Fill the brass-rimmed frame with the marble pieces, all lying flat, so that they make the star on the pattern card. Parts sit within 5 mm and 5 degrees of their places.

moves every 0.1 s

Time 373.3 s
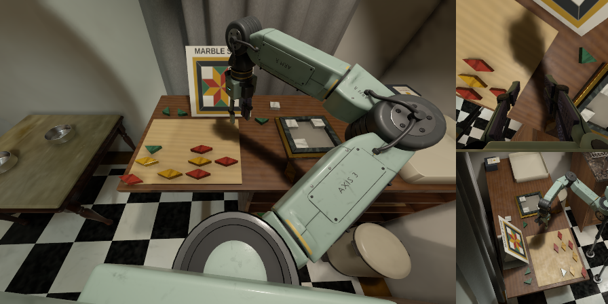C552 R506591362501600500586499551045e569547298

R444500496500493501500
R444500501500493501500
R445500506499493501500
R447500512500493500500
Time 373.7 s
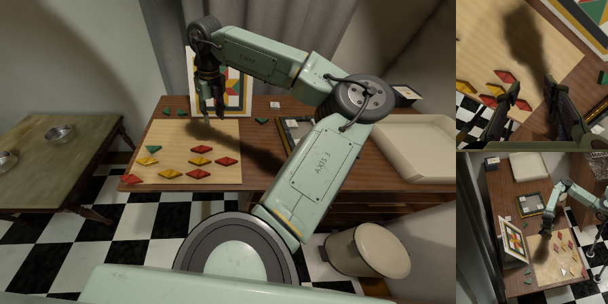C552 R482591363500600499580500559045e557545311

R448500518500493500500
R450500524500493501500
R454501529501493501500
R457503535501492501500
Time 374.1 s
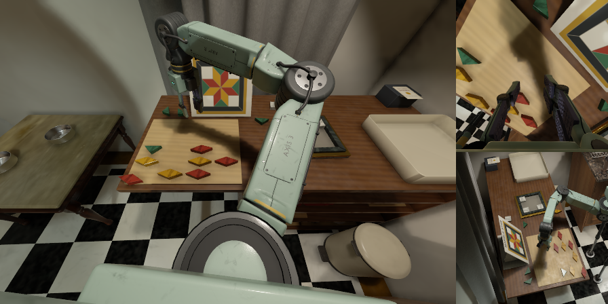C552 R461591374500600499573500568045e537545324

R461504539501492500500
R465507543501493500500
R468510544501493501500
R471515546501493501500
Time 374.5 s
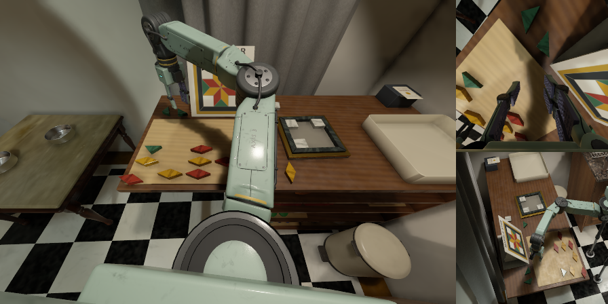C552 R445594392500600498566501576045e514549332

R475519546501493500500
R480524539502494500500
R487527528502495500500
R494526518502496500500
